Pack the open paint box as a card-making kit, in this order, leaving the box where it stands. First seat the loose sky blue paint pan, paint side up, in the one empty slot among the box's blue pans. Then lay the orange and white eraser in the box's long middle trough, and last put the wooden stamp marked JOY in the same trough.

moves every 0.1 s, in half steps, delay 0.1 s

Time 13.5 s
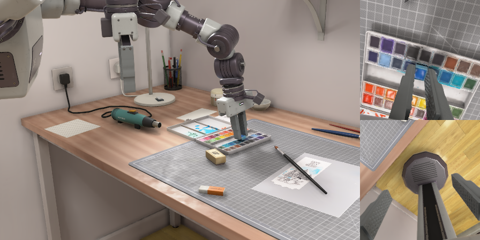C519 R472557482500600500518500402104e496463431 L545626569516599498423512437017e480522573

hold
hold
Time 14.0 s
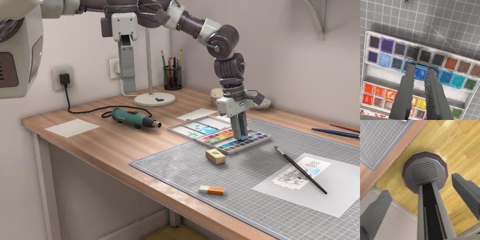C519 R472557482500600500518500402104e496463431 L545626569516599498423512437017e480523572

L497502498
L494502498
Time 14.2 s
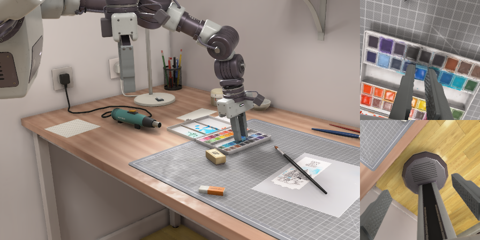C519 R472557482500600500518500402104e496463431 L545627569516599498423511437017e480523572

L493500500502500501500
L490504500502500508500
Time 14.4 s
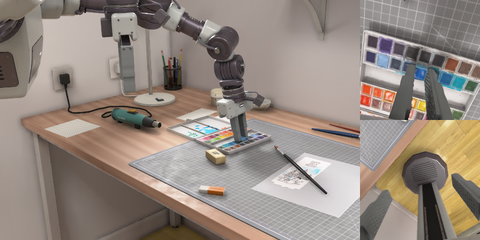C519 R472557482500600500518500402104e496463431 L545627569516599498423512437017e480523572

L493504500501500516500
L496504499502500518500
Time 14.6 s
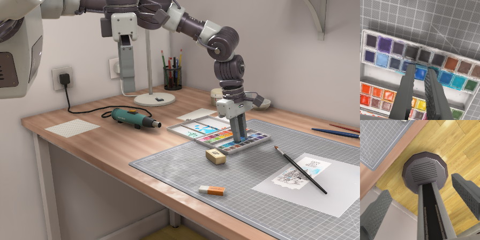C519 R472557482500600500518500402104e496463431 L544627569514599499423510437017e480524571

L497502498503500517500
L497502498504500512500
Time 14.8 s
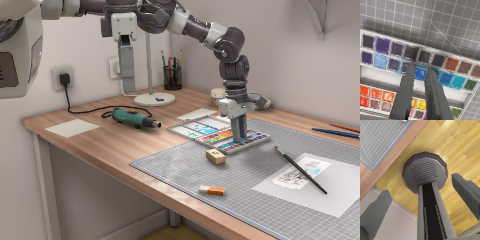C519 R472557482500600500518500402104e496463431 L544628569507600499423504437017e484526563

L499498497503500507500
L501498496
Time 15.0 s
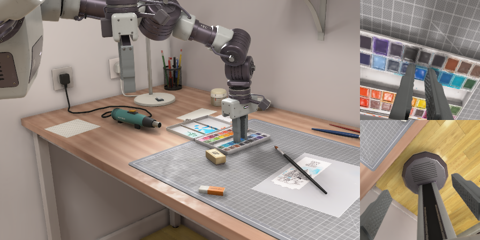C519 R472557482500600500518500402104e496463431 L544628569501600500423500437017e486530555

hold
hold
